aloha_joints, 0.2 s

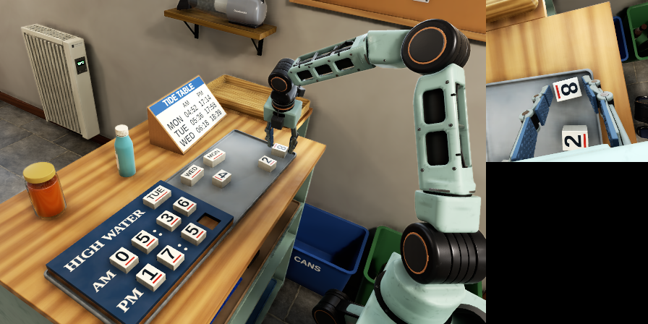R joints 48 32 36 97 -47 54 87, 525 -284 48, 8 -35 -93, -98 -22 -1, 58. Torso joints 122. Base. Camera 104 566 638, 45 -68 -58, -79 -60 9
[0.842, 0.566, 0.632, 1.685, -0.818, 0.944, 1.520, 0.42, 0.122, 0.000, 0.000, 0.000]

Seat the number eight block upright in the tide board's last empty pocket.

[0.838, 0.570, 0.627, 1.688, -0.822, 0.939, 1.527, 0.30, 0.122, 0.000, 0.000, 0.000]
